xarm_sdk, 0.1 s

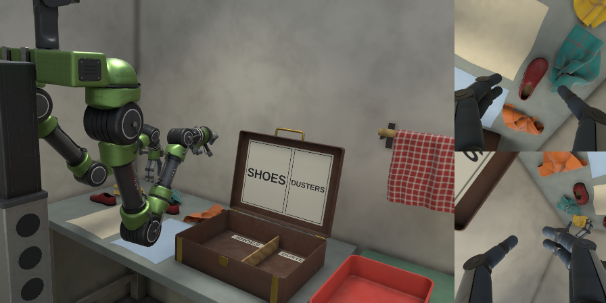R 645 -94 1177, 76 44 -48, -65 55 -52, 40, tips 0 -29 145, 12 28 147, -12 28 147. L 713 265 956, 0 0 -100, 93 37 0, 90, tips 0 54 145, 12 -53 147, -12 -53 147. Base. Camera -603 -1075 1532, 80 56 -23, 58 -81 5
right.set_servo_cartesian([645.2, -93.5, 1177.3, -132.5, 44.8, -92.8])
right.set_gripper_position(268)
right.move_thumb(0.0, -28.9, 145.4)
right.move_index(11.5, 27.9, 146.9)
right.move_middle(-11.5, 27.9, 146.9)
left.set_servo_cartesian([713.2, 265.3, 955.6, 180.0, -0.3, 112.0])
left.set_gripper_position(606)
left.move_thumb(0.0, 53.7, 145.3)
left.move_index(11.5, -53.3, 146.6)
left.move_middle(-11.5, -53.3, 146.6)
base.move(0.0, 0.0, 0.0)

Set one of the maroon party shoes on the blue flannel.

right.set_servo_cartesian([619.3, -108.2, 1125.8, -143.8, 36.6, -100.7])
right.set_gripper_position(269)
right.move_thumb(0.0, -28.8, 145.1)
right.move_index(11.5, 28.2, 147.0)
right.move_middle(-11.5, 28.2, 147.0)
left.set_servo_cartesian([718.1, 254.0, 948.7, 180.1, -0.3, 109.5])
left.set_gripper_position(607)
left.move_thumb(0.0, 54.0, 145.2)
left.move_index(11.5, -53.3, 146.3)
left.move_middle(-11.5, -53.3, 146.3)
